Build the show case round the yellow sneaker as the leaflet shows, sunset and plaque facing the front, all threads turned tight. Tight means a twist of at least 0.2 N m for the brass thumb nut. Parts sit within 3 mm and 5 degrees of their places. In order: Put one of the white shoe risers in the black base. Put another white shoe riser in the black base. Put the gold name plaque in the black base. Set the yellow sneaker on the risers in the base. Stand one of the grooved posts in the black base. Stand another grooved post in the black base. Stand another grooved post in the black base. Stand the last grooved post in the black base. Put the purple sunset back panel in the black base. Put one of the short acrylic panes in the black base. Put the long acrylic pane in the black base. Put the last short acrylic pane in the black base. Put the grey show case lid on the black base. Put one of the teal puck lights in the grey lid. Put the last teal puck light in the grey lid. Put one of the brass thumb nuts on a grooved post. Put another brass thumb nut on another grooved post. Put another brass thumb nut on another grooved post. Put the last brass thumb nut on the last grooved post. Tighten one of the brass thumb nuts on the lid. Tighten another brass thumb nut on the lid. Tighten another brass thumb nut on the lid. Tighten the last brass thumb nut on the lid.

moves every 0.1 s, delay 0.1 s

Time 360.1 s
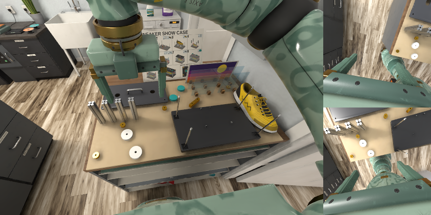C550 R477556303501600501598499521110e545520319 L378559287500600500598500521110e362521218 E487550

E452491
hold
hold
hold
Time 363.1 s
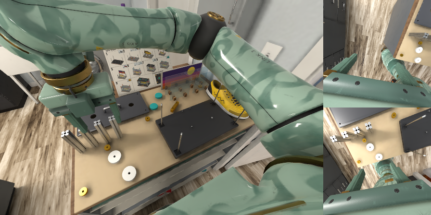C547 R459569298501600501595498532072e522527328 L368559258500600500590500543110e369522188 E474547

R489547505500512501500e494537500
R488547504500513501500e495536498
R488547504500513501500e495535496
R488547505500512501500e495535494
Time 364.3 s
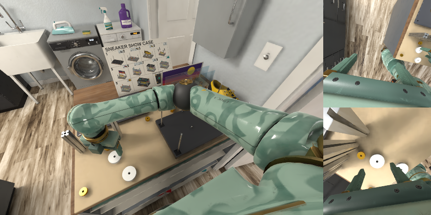C547 R447624303500600500599500485072e517566322 L368560258500600500590500543110e369522188 E474547

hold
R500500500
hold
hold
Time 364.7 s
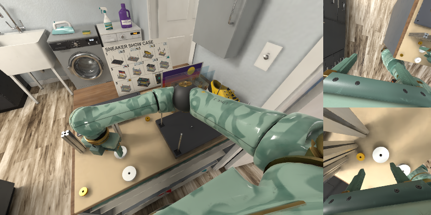C547 R447625303500600500599500484072e517566322 L368560258500600500590500543110e369522188 E474547

hold
R502503501
R503508502
R504515503
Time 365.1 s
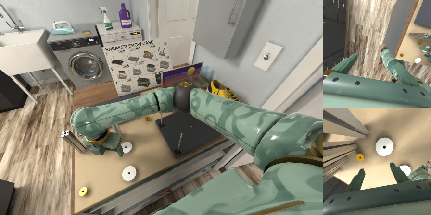C547 R447626303500600500599500484072e517566322 L368560258500600500590500543110e369522188 E474547

R504520503
R502520501
R500516500
R500510499
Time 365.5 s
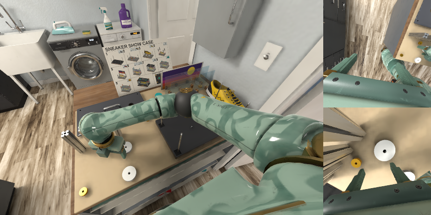C547 R448635304500600500599500484072e518572320 L368560258500600500590500543110e369522188 E474547

R500506500500500500460
R500501500500500500460
R501498500500500500460
R501498500500500501468
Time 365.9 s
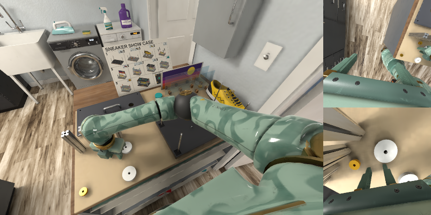C547 R448636304500600500599500484021e518573320 L368560258500600500590500543110e369522188 E474547

hold
R500499499500500500500
hold
R500500500
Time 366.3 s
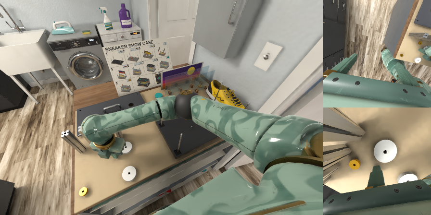C547 R448636304500600500599500484000e519573320 L368560258500600500590500543110e369522188 E474547

hold
hold
hold
R500496500500498500540
R501490500500496500540
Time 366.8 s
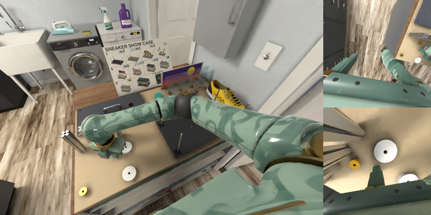C547 R448636304500600500599500485000e519573320 L368560258500600500590500543110e369522188 E474547

R502482500500494500540
R502475501500491500533
R505469505500487500500
R509467510500485500500e509484511
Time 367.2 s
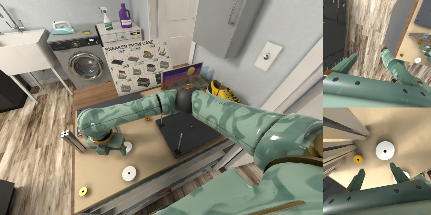C547 R449627305500600500600500496072e519569322 L368560258500600500590500543110e369522188 E474547

R515477516500486500500e515492510
R519492519500487499500
R516505516500489499500
R510512510500492500500
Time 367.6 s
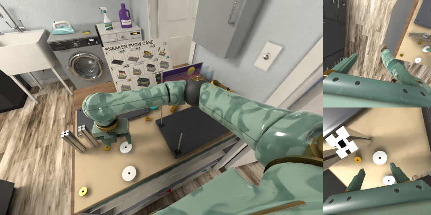C547 R455620312500600500599500517072e525564326 L368559258500600500590500543110e369522188 E474547

R505513504500495500500
R502510501500497500500
R500506500
hold
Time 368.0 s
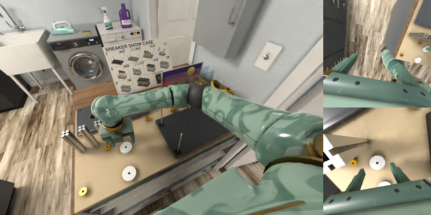C547 R457625313500600500597500524072e529568326 L368560258500600500590500543110e369522188 E474547

R500501500
hold
hold
hold
R501503500
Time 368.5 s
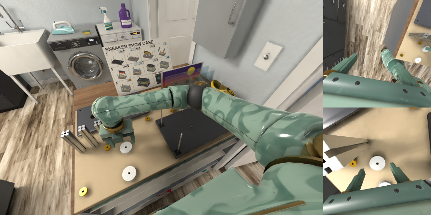C547 R457625314500600500597500524072e529569326 L368560258500600500590500543110e369522188 E474547

R501508500
R501515500
R500520499
R500519499
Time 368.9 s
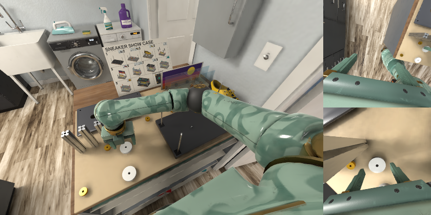C547 R457630314500600500597500524072e529571325 L368560258500600500590500543110e369522188 E474547

R500515500
R501510500
R501506500500500500460
R500501500500500500460
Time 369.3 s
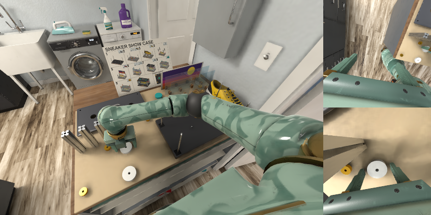C547 R458637314500600500597500524067e529575323 L368560258500600500590500543110e369522188 E474547

R500498499500500500460
R500497499500500500490
R500499500500500500490
R500499500500500501490
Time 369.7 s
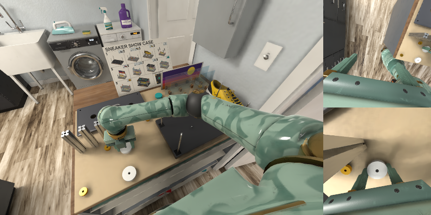C547 R457636314501600500597500524052e529575323 L368560258500600500590500543110e369522188 E474547

hold
hold
R501500500
hold
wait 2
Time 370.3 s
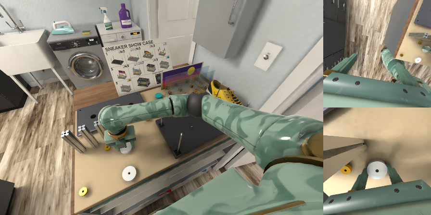C547 R457636314500600500597500524052e529575323 L368560258500600500590500543110e369522188 E474547

R500494500
R501488500
R503478500
R506469501
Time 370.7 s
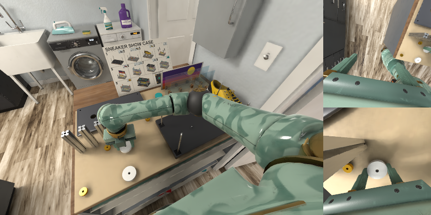C547 R458633314500600500597500524052e530574324 L368560258500600500590500543110e369522188 E474547

R515462504500500499500
R524460507e521476514
R534466510
R541473512
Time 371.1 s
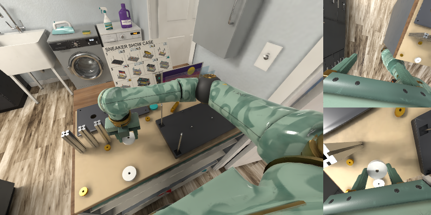C547 R465617316499600500597501524052e535564329 L368560258500600500590500543110e369522188 E474547

R546481514
R548487514
R549492514e549495500
R549494515e550498495
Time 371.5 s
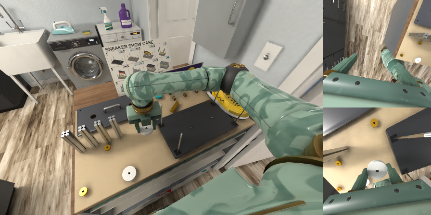C547 R485609322499600500597501524052e554557333 L368560258501600500590499543110e369522188 E474547

R549497515
R550499515
R550502515
R549504514
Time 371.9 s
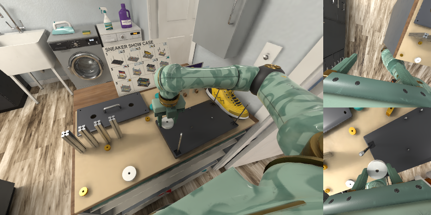C547 R506608329499600500597501524052e576556330 L368560258500600500590499543110e369522188 E474547

R547507514
R546512514
R540518512
R532524510
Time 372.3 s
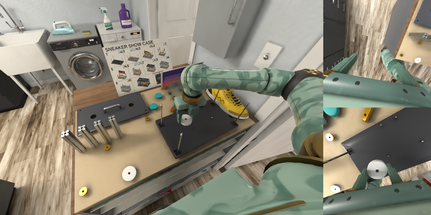C547 R527612335500600500597500524052e596555320 L368560258500600500590499543110e369522188 E474547

R521526507
R512524504
R505518501
R502512500
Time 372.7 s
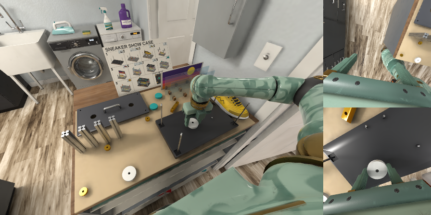C547 R535623337500600499597500524052e602556315 L368560258500600500590500543110e369522188 E474547

R500507500
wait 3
R500500499
hold
hold
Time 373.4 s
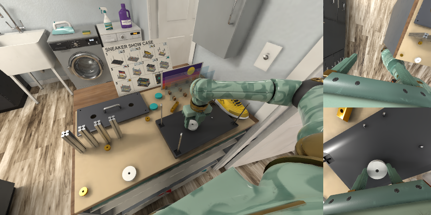C547 R535626337500600500597500524052e602558314 L368560258500600500590500543110e369522188 E474547

hold
R500500501
R501502502
R501504503
R501505502
R500505500
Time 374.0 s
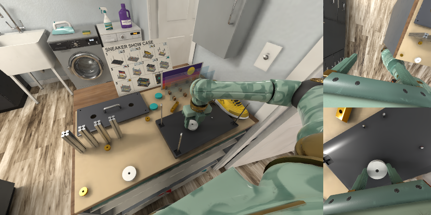C547 R535627338500600500597500524052e602558314 L368560258500600500590500543110e369522188 E474547

R500504499
R500504500
R500503500
R500503500
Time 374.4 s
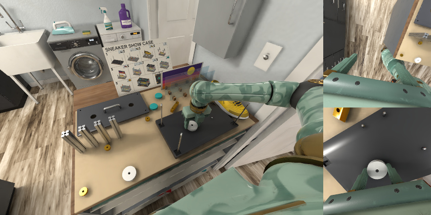C547 R535629338500600500597500524052e602559314 L368560258500600500590500543110e369522188 E474547

R500504500
R500505499
R500507499
R500508499
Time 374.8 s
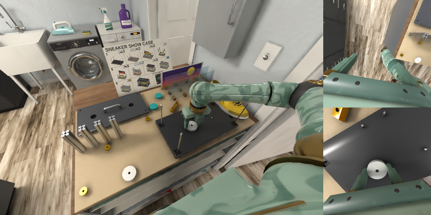C547 R535630339500600500597499524052e602559315 L368560258500600500590500543110e369522188 E474547

R500509499
R500511499
R500511500
R500511500
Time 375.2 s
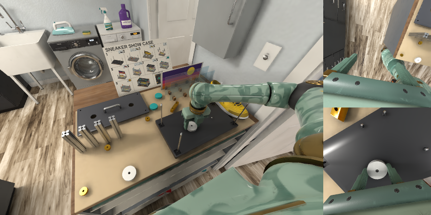C547 R535631339501600500597499524052e601560315 L368560258500600500590500543110e369522188 E474547

R500510499
R500510499
hold
hold
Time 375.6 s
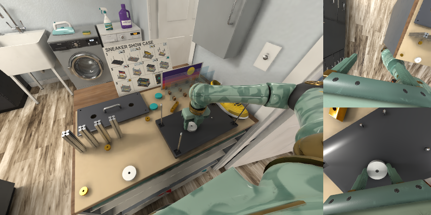C547 R535632339501600500597499523052e601560315 L368560258500600500590500543110e369522188 E474547

R500507499
R500504499
R500501499
R500499499
R500498499
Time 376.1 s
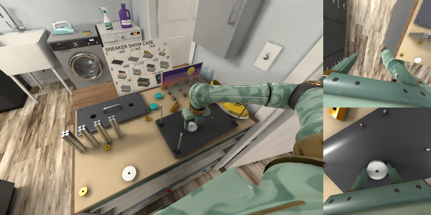C547 R535632338501600500597499524052e601560314 L368560258500600500590500543110e369522188 E474547

hold
hold
R500499499500500500500
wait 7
R500499499500500500514
hold
hold
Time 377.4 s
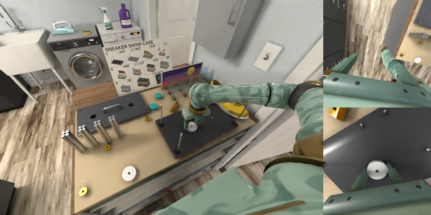C547 R535632338501600500597499524065e601560314 L368560258500600500590500543110e369522188 E474547

hold
R501499501 L501500500500500500460
R501494500 L504502502500500500460
R500486499500500501500 L509505504500500500460
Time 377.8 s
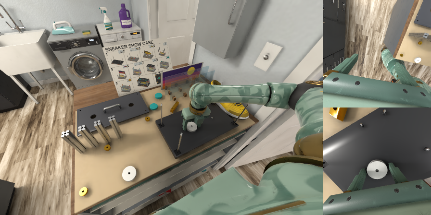C547 R535630338501600500597499524066e602560314 L369560259501600500590499543074e369522188 E474547

R498476498 L517510508e498502507
R493468495500501500506 L525515512
R484465488500503499500 L531520516
R474467480499503500500 L535522519
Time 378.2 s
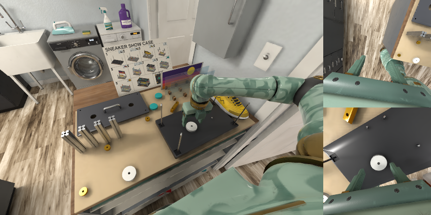C547 R533620337500600501597500523072e602556315 L377565263500600500590500543065e368522191 E474547

R466475474499503500500 L537524519
R462484472500503500500 L537523519
R460490470500503500500 L534521517
R459493469499503500500 L530518515
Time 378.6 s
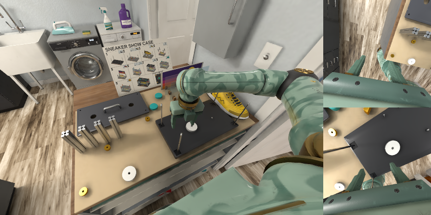C547 R518610326500600501598500518072e592555322 L393575271500600499590500543065e368519201 E474547

R459496469499503500500 L524515512
R459498469 L518511509
R459498469500502500500 L512507506
R458498469500503500500e447501510 L507504503
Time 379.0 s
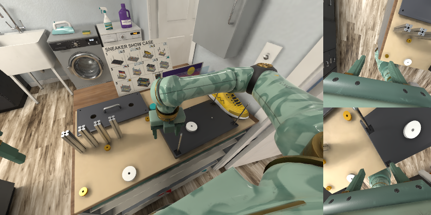C547 R499608312500600500599500514072e572556331 L402582275500600500590500543065e369517211 E474547

R459500469500503501500e446503504 L503501501
R459502469500503501500e446503500
R459506469499503500500e447505495
R460511471499503500500e450509491
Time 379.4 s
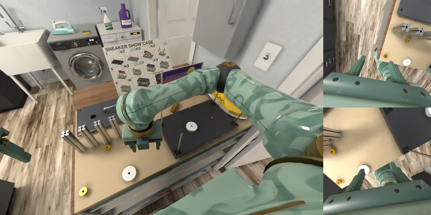C547 R481609299501600501600499510072e548556333 L404582276500600500590500543065e369516213 E474547

R465518475500503501500e460515488
R473524479500503501500
R482526486
R491525493500501501500
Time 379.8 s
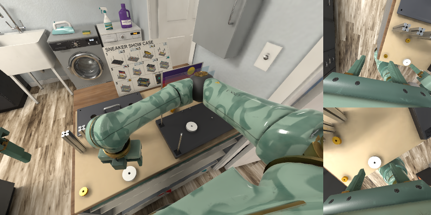C547 R467618288501600500600499505072e529561328 L404582276500600500590500543065e369517213 E474547

R496519497
R499513499499501501500
R500507500
hold
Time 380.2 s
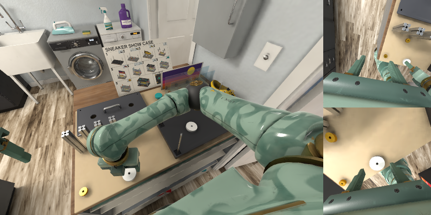C547 R465625287501600500600499504072e527568326 L404582276501600500590500543065e369517213 E474547

R501501500
hold
hold
R500500499
R500503498
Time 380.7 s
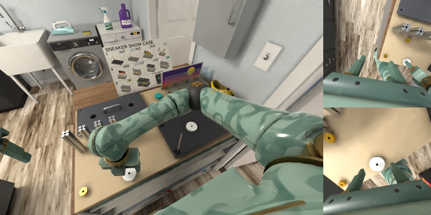C547 R466626288500600500600500504072e527569326 L404582276501600500590500543065e369517213 E474547

R500508498
R500515498e503515495
R500520499
R500519499
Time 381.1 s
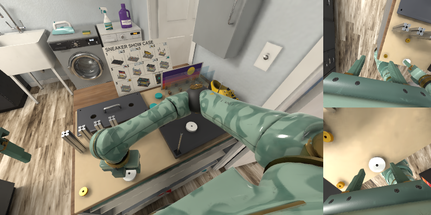C547 R465629287500600500600500504072e528572324 L404582276501600500590499543065e369517213 E474547

R500515499
R500510500
R501506500500500501460
R501501500500500501460
